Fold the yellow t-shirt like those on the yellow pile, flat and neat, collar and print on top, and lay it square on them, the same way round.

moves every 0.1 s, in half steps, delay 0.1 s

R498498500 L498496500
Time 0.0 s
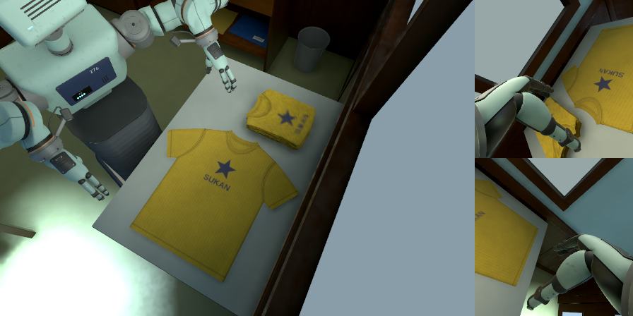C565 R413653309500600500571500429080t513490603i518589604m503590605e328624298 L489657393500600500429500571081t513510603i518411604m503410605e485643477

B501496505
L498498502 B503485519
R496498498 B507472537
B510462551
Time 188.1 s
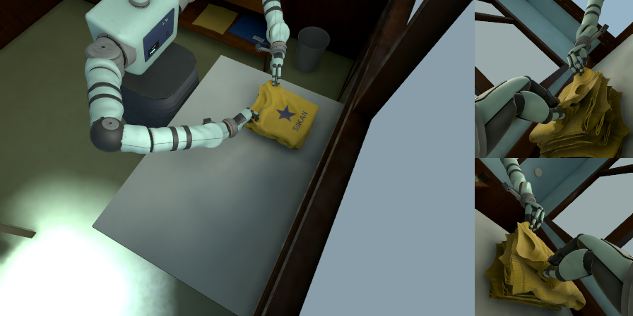C565 R517701385547581534565442548000t512533605i518545606m503545607e419647339 L540700428499575434500566575000t513468605i519456606m503458607e523663542

R492508501 L494510505
R492508501502498498500 L494510505498502500500
R492508503502496498500 L494508505
R494506503502498498500 L494506503498502500500
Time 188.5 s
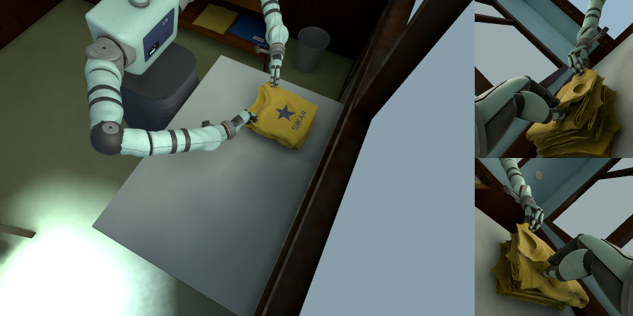C565 R515703386548580536563440549000t512533605i518545606m503545607e418650338 L539703429499575433501567575000t513468605i519456606m503458607e523665543

R496504500502500498500 L494504503
R496500500
L498498500
hold
hold
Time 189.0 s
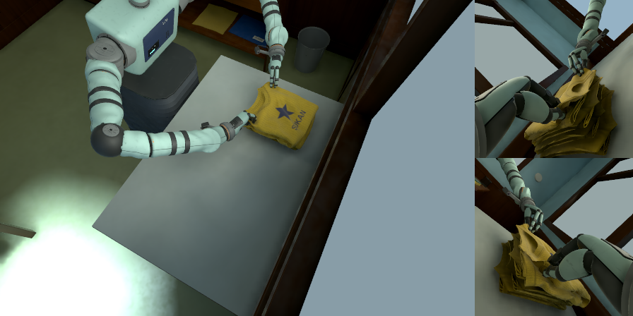C565 R515704386549579537562439548000t512533605i518545606m503545607e417652338 L538704429498574433502567574000t513468605i519456606m503458607e522667543

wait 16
R498496502t507544470i496468481 Lt507456470i494532479m502517489
Rt505532482i498479489m501490493 L498496500t504468482i496521489m501508494
R498494502t501504496i499501498m500507497 L498494500t501496496i499498498m500490499
Rt500483499i500518499m499516498 L498492502t499517499i500481499m500480499
R498492500t501478499i500522499m499520499 L496492502t500520499i499478499m501482499
R496492500t501478500i500519499 L496492502t500521500i499480499m501484499
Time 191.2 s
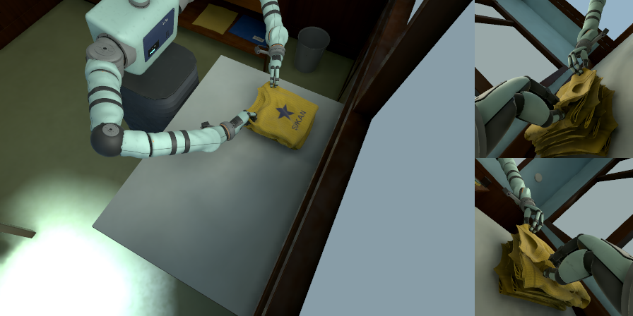C565 R515704386549579537562439548007t512531604i517549605m504552605e417652338 L538704429498574433502567574008t513470604i519451605m503448605e522667543

R496492500t500491500i500507499m500507500 L498492502t500509500i499492500m500493500
R496490498i500501500m500501500 L498492504t500502500i500499500
R496488496 L499490506
R494488497t500501500 L499488506
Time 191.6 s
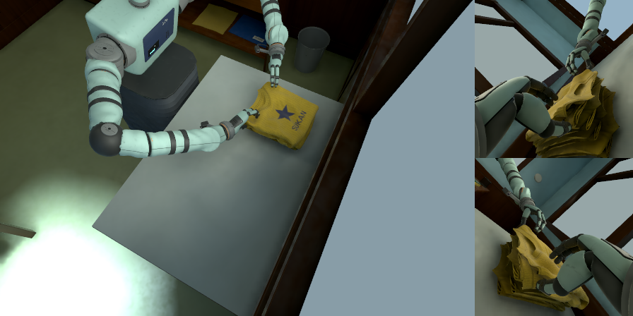C565 R515702385549579537562439548042t513512604i518566605m503566605e416651338 L538703429498574433502567574042t513488604i518433605m503434605e522666543

R492488497i500499500 L499486508
R490486497 L499484512
R487480495 L498482514
R487476493 L498480516
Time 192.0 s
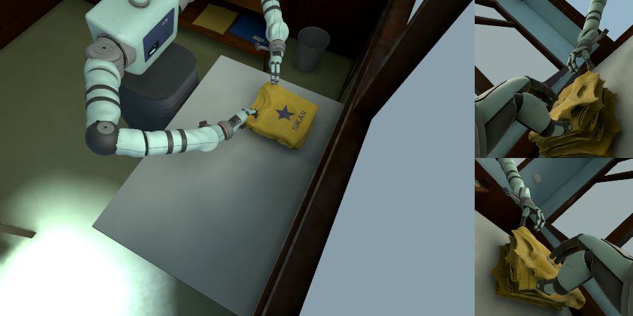C565 R513700384549579537562439548040t513513604i518566605m503566605e415649338 L538700431498574433502567574041t513487604i518434605m503434605e522664545

R485474490 L498476520
R483472488 L498474522
R481470490 L499472524
R481470488 L499470524
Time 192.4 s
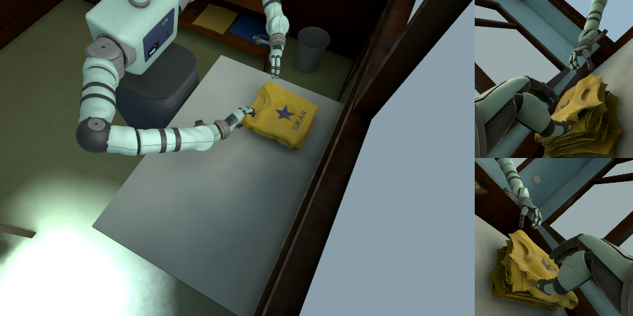C565 R510695382549579537562439548040t513513604i518566605m503566605e411645337 L538696435498574433502567574041t513487604i518434605m503434605e520659549

R483472490 L498472522
R485476492 L500476518
R489480493 L499482514
R491486495 L499486510
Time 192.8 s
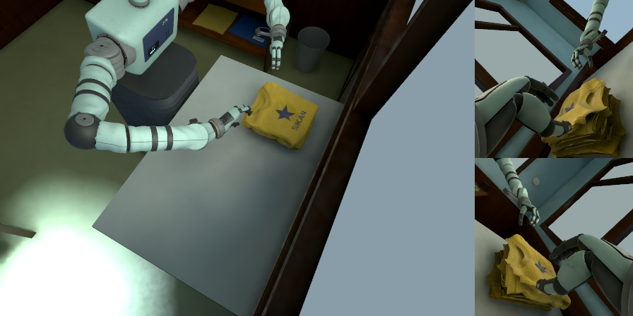C565 R507690380549579537562439548040t513513604i518566605m503566605e406640338 L539690440498574433502567574041t513487604i518434605m503434605e518655553

R494492497 L499492506
hold
hold
hold
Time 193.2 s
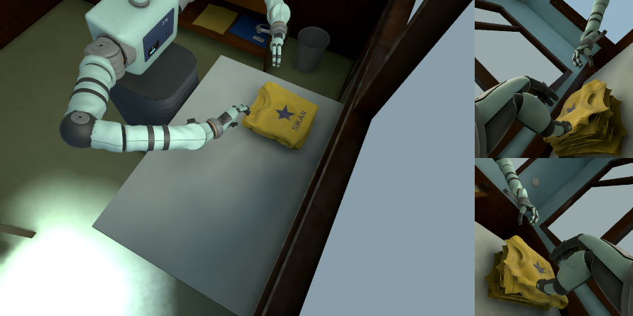C565 R506688379549579537562439548040t513513604i518566605m503566605e405639338 L539689441498574433502567574041t513487604i518434605m503434605e517653554

hold
Ri500501500 L496496500
Rt513507501i501509500m500504501
Rt535524494i502527496m500520502
Rt544542481i504544484m500539497
Rt530554467i504539481m500551484
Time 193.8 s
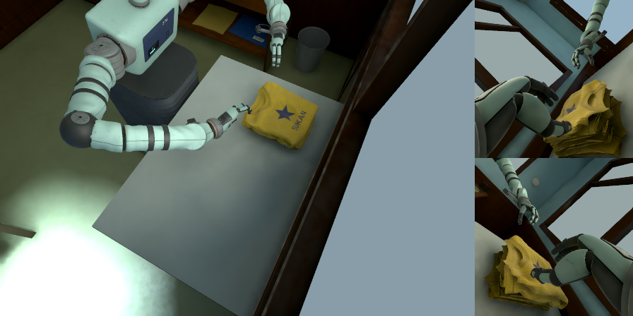C565 R506688379549579537562439548043t538526603i519584604m503579607e405639338 L539689441498574433502567574041t513487604i518434605m503434605e517653554

Rt502553462
Rt488536474
Rt491516488i500507493m500509492
Rt492506497i500505495m500506494
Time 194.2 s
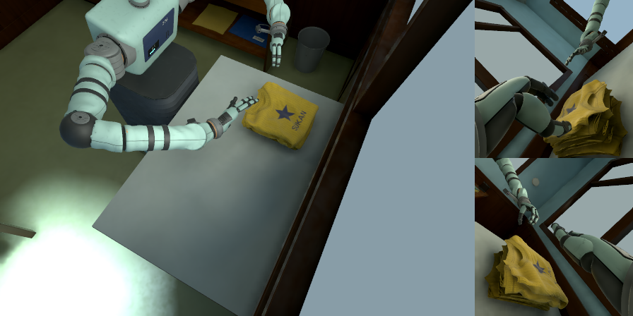C565 R506688379549579537562439548023t553584563i522616586m503623591e405639338 L539689441498574433502567574041t513487604i518434605m503434605e517653554

Rt495502500
Rt496502500 Lt513493501i500491500m500497501
Lt535476494i501479498m500483502
Lt543458481i503460487m500463498
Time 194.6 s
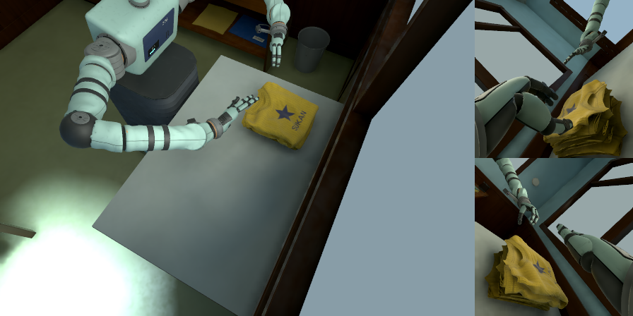C565 R506688379549579537562439548024t547587562i522620582m503628586e405639338 L539689441498574433502567574041t521484605i518429605m503432606e517653554

Lt530446467i504457478m501451487
Lt503447462i503472483m501461483
Lt487463473
Lt490484488i501494494m500491492
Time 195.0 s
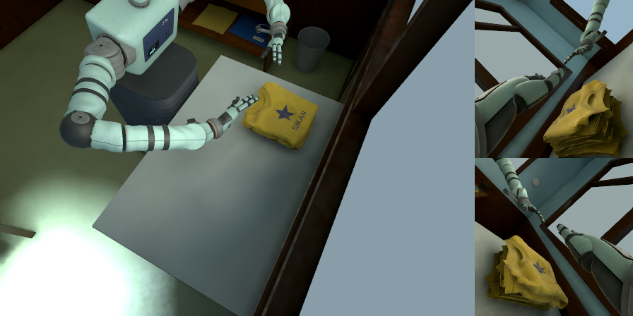C565 R506688379549579537562439548024t547587562i522620582m503628586e405639338 L539689441498574433502567574029t559424568i522384586m504380594e517653554

Lt493495498m500493493
Lt495498501
R502498500 L498500500502498500500t496499501
R506500499498504502500 L498502498502494500500
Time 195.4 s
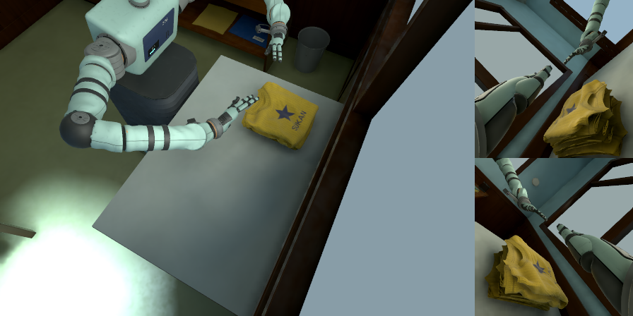C565 R506688379549579537562439548024t547587562i522620582m503628586e405639338 L539689441498574433502567574025t548413563i523380582m504372586e517653554

R510504499498508504500 L498502498504490500500t499500500
R512504499498508504500 L498506496506488499500
R516506498496510504500 L497508494508484501500
R522510496496514504500 L497510492508482501500
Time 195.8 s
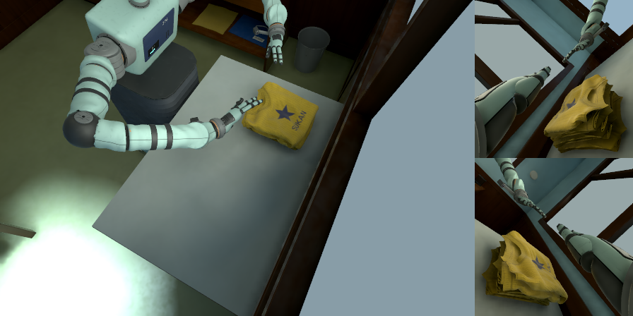C565 R509690378548581534567441546024t547587562i522620582m503628586e407639338 L539691440503577436495564577025t546413563i523379582m504371586e517653554

R524512495497516506500e529496505 L497512490510480501500
R526514497495518509500e533500507 L497514488512476501500
R526514497495518509500 L497516488512474501500
R526516499495518509500 L495516488512474501500
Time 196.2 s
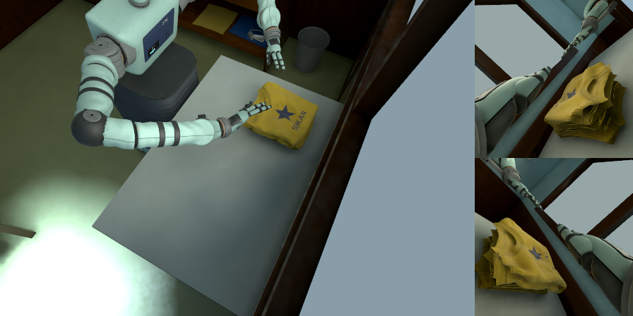C565 R515693377547584525575447539024t547587562i522620582m503628586e412639339 L539695438512582444481558580025t546413563i523379582m504371586e518652552

R526516499495520507500 L495514487512476503500
R526516499495520507500 L495516487510478503500
R526518501497518508500 L496516484510478503500
R528518503499518506500 L496516482510478503500
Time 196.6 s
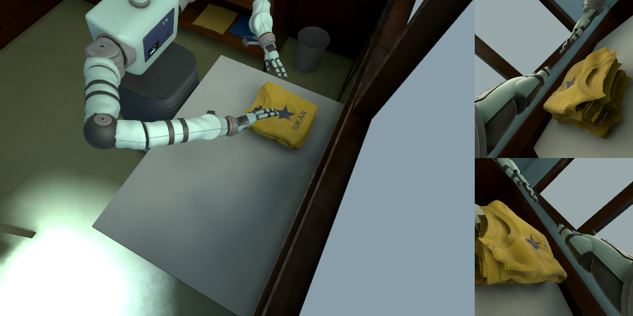C565 R521698376545588516583453529024t547587562i522620582m503628586e417643339 L539699435520586454466550579025t546413563i523379582m504371586e521654547

R531518505497518506500 L494516481509480505500
R531520505497518506500 L494516481509480505500
R527520507497518506500 L494516483508480503500
R521520506499518506500 L494516483508480503500
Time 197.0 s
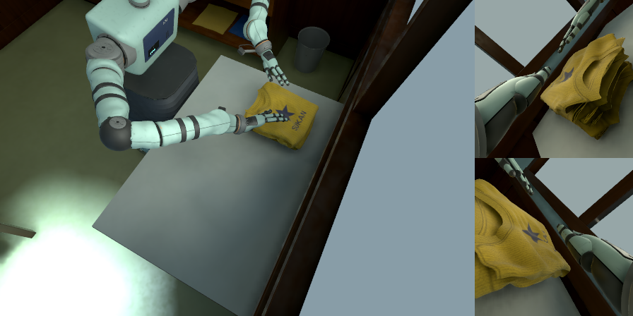C565 R528703377541591509589458518024t547587562i522620582m503628586e424648341 L538704431523590463452543576025t546413563i523379582m504371586e525657539

R513520507499516506500 L497516486509482505500
R507518505498514504500 L497518492506484503500
R504518504498510502500 L496518496504490502500
R500520504 L496518498502496500500
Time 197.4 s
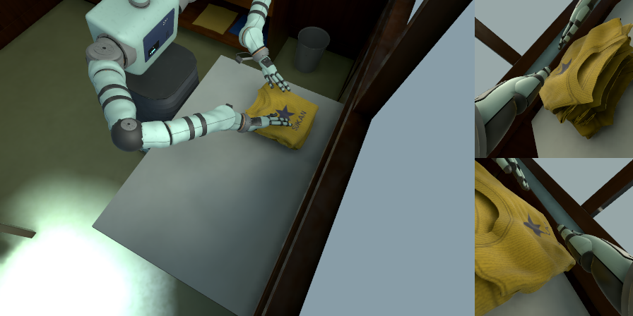C565 R531708377538593504592462508024t547587562i522620582m503628586e429653342 L538708429524593471441538571025t546413563i523379582m504371586e527660531

R498520504500502500500 L498518498500498498500
R498518504500502500500 L498518498498498500500
R500516502 L498516498500498500500
R498514502500502500500 L498514500500498500500
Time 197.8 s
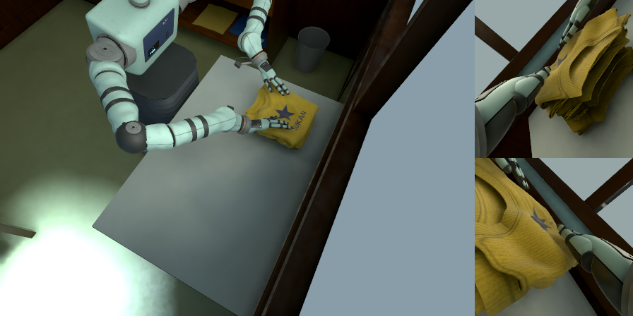C565 R531713378537593503593463506024t547587562i522620582m503628586e430657343 L538713428524593472440537570025t546413563i523379582m504371586e527664529

R498512502 L498512500500498500500
R498508502500502500500 L498510500
R498506500 L498506500
R498504500 L498504500
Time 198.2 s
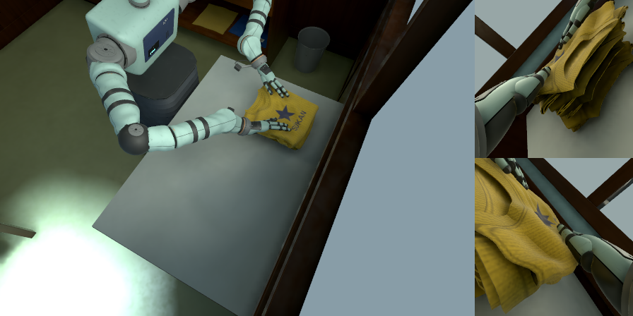C565 R531716378537593503593463505024t547587562i522620582m503628586e431660343 L538716428525593472439537570025t546413563i523379581m504371586e527666529

hold
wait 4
L500498502
hold
hold
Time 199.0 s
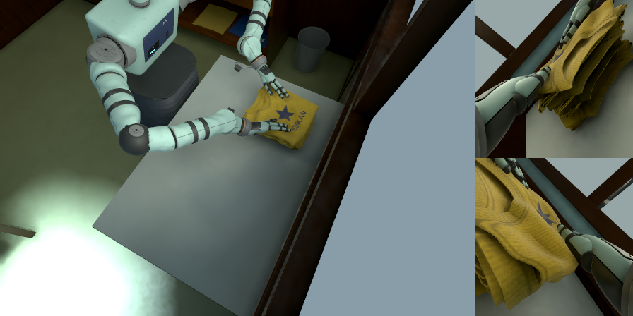C565 R531717378537593503593463505024t547587562i522620582m503628586e431661343 L538717428525593472439537570026t546413563i523379581m504371585e527667529

hold
R498498500498500498500 L498498500
R498500502 L498500500500498498500
R498502502500500498500e500520502 L498502500498498498500
R498502500502502498500e496530500 L498502500
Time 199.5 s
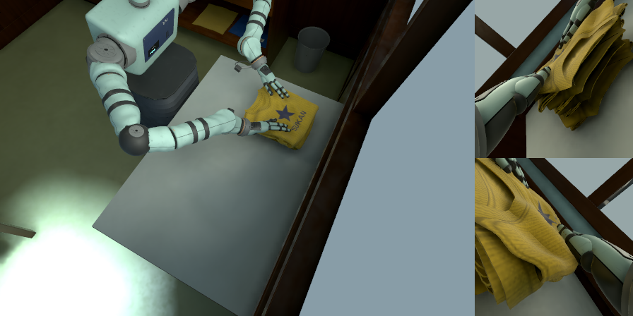C565 R531717378538593502592462505024t547587562i522620582m503628586e431661343 L538717428526593472439538569026t546413563i523379581m504371585e527668529

R500502500500502496500e494536501 L498502498498500498500
R500504502e494540503 L498502498
R500504502500500496500e492542503 L500502500498500498500
R498504500e492542505 L498504500498500498500i500501500
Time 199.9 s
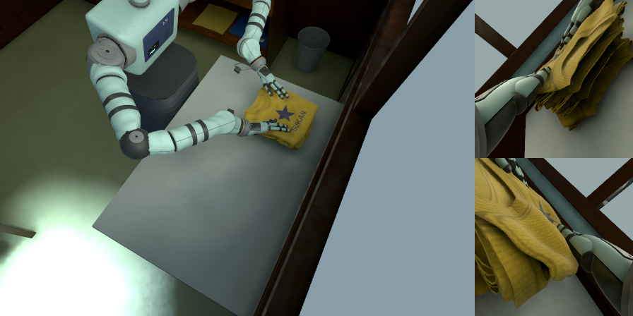C565 R532718378540592501592460504024t547587562i522620582m503629586e429668343 L538718428527592471439540569026t546413563i523379581m504371585e527669529

R498502500500500498500t501500500e492536505 L498504500498500498500
R498502500500500498500e496526504
Rt501499500 L498500500
Rm501500500
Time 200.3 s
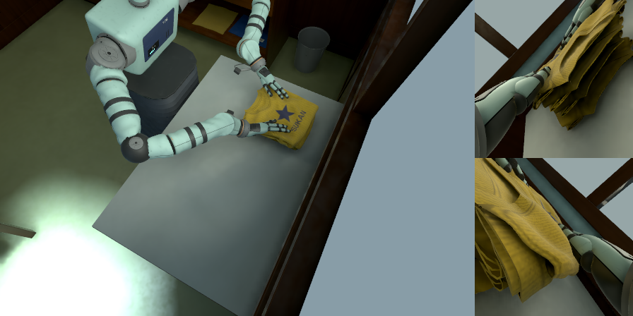C565 R532719378541591502591459504025t548587562i522621581m503629586e427675343 L538719428528591469439542568026t546413563i523379580m504371585e526671529

Rt498500500 Li499501502
Lt500499499m500501501
Rt499500500 Li500502502
Rt500499500 Li500502502
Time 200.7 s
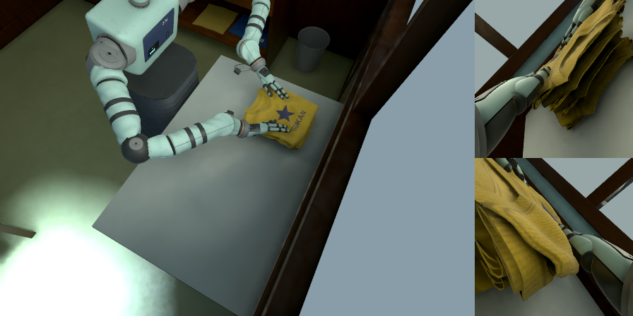C565 R532719378542591502591458504025t546587562i522621581m504629585e427676343 L538719428528591469439542568026t546413563i522379580m504371585e526671529

Rt500500501
Rt499500501
Rm500500501 Lt500501501
Rt501500500i501499500
Rt501500500m499499501 Li501502502
Rm499500500
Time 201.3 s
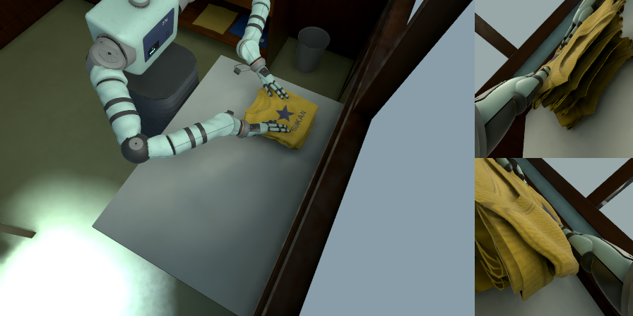C565 R532719378542591502591458504025t546587563i522620581m504630585e427676343 L538719428528591469439542568025t546413562i522379581m504371585e526671529

Rm499500500
Rm500499501 Li500501502
Ri500499501m500499501
Rm500499501
Ri499499502 Lm499501501
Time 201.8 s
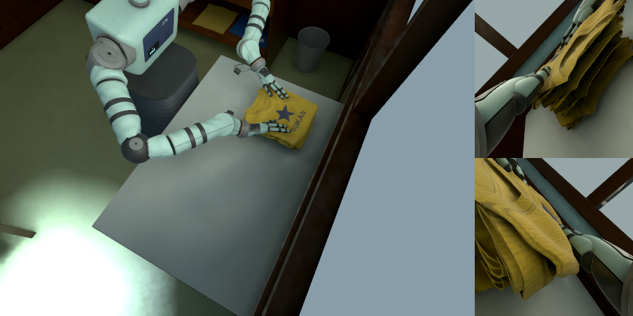C565 R532719378542591502591458504024t547587563i523620581m504629585e427676343 L538719428528591469439542568025t546413563i522379581m504371586e526671529

Rm500499501
Ri500500501 Lm500501501
Li501502502
hold
Rt499500499
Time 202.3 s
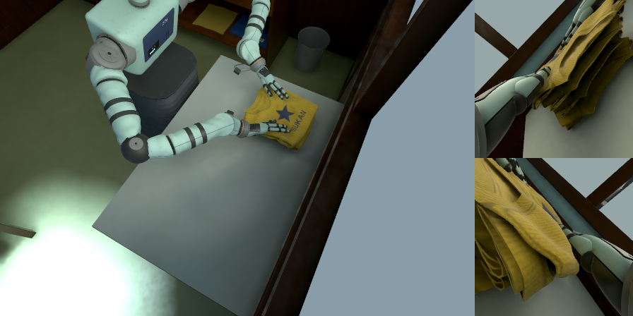C565 R532719378542591502591458504025t547587563i523620582m504629586e427676343 L538719428528591469439542568025t546413563i522380582m503372586e526671529

hold
L498500500
R498500500t501500500m500499500 L498502500
R498502500
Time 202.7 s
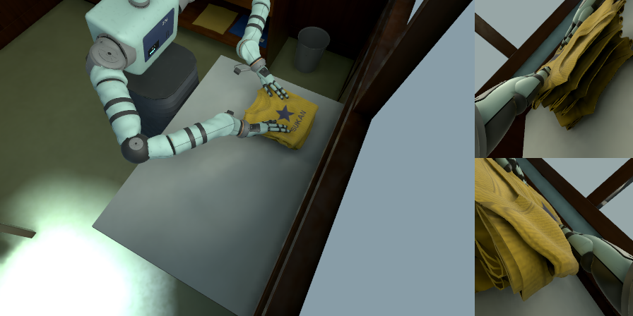C565 R532719378542591502591458504024t545587562i523620582m504629586e427676343 L538719428528591469439542568025t546413563i523380581m503372586e526671529

R500502502t500500501 Lm501500500
Rt500500501i499500500 L500502502
R500500502m500499501 L500502502502498500500i500502502
R502500504m500499502 L500500504m500500501e502494496
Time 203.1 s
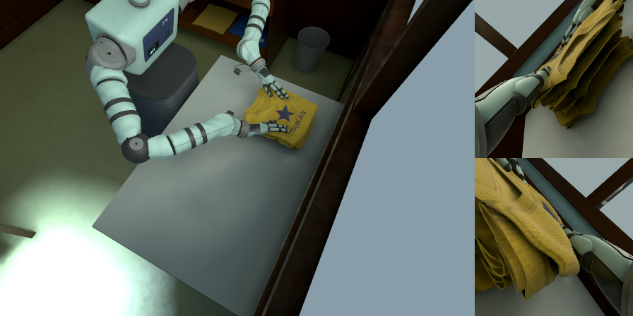C565 R532719378542591502591458504024t547587562i522621581m504629585e427676344 L538719428528591469439542568026t546413563i523379581m504371585e526671529

R504500504500498500500 Lt500499499
R505498506t501500500 L500498504500498500500
R505500506 L503500506m499500500
R505500506500498500500t501499500i501499501 L503500506500498502500
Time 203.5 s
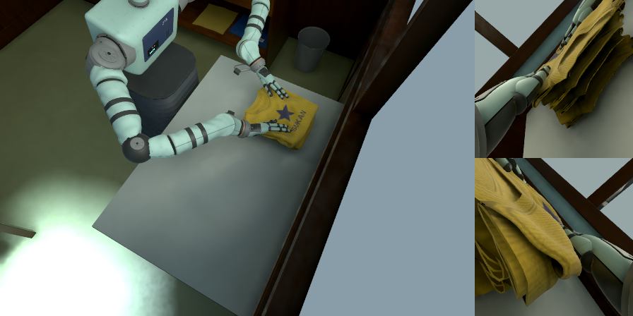C565 R533719378542591502591458505025t547587562i522621581m503628586e427676344 L538719428529591469439542567025t547412562i523379581m504370585e526671529

R505498506 L503498506t500500501
R503498506498498502500t498501500 L500498504502498500500i499503503
Rm501500501 L500498504t501501501
Rt499500500 Lt500501501m499500499
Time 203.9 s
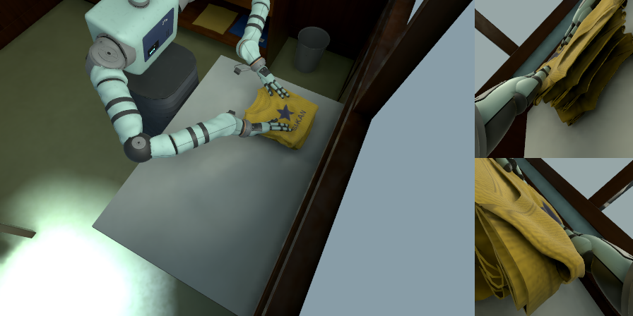C565 R534720379542591502591458506024t548587562i522620582m503628586e428676344 L539720429529591470438542566025t547413562i523380581m504370585e526671529

R500498502 Lt499500501i499502503m499501499
Rt500500501m500500499 Li498502503
Lm500500498
Rm500501498 Lm500500498
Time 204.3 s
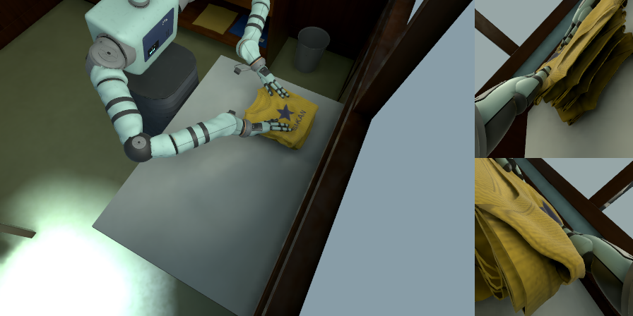C565 R534719379542591502591458506024t547587562i522620582m504629586e429676345 L539719429529591470438542566025t547413563i522380582m503371586e526670529

Rm500501498 Lt499500500m500500497
R500500502 Lm500499496
Lt499500500m500499495
Rm500501497 Lm500500498
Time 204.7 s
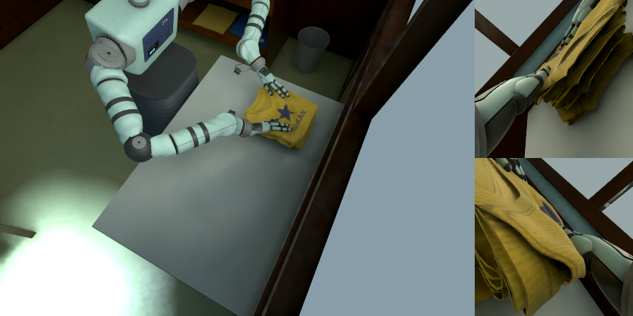C565 R534720379542591502591458506024t546587563i522620582m504628587e429676345 L539719429529591470438542566025t547413562i522380582m504371584e526670529

Ri501500500m500501497 Li500502502m500500501
Rm500501496
Lm500501503
Rm501500496 Lm500502504
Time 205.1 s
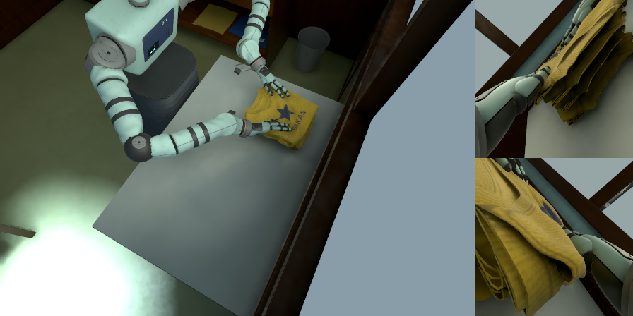C565 R534720379542591502591458506025t546587563i523621581m503629585e429676345 L539720429529591470438542566025t546413562i522380581m504370583e526671529

R500498502500500500500t500500499i500499500m501499499
Rm500502499 Lm500500501
Rm500500503
Rt501500500i499500500m500502500
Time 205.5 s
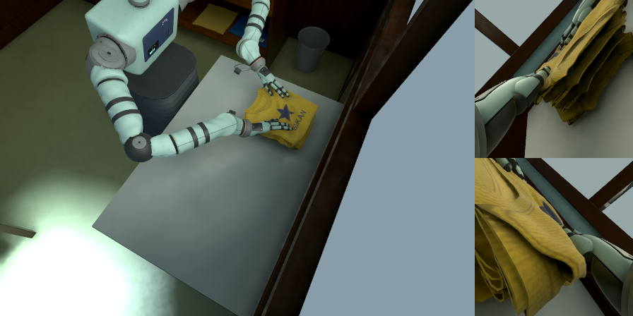C565 R534720379542591503591458506025t546587562i523620581m504630582e429676345 L539719429529591470438542566025t546413562i522380581m504371585e526671529

Ri499499501m500498503 Lm500501501
hold
R498498500i500499502m500498503
Ri500499502m499498502 L500500500
R496498500i500500501 L498500498
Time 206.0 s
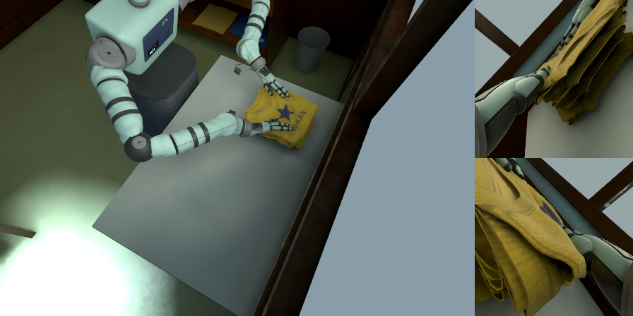C565 R534720379542591503591458506024t547587562i522620581m504629585e429676345 L539719429529591470438542566025t546413562i522380581m504371585e526670529

R496498498t500500501 L498498496
R496500496 L497498494m500501501
R494500497 L495500494
Rm500500501 L495500494t499500500
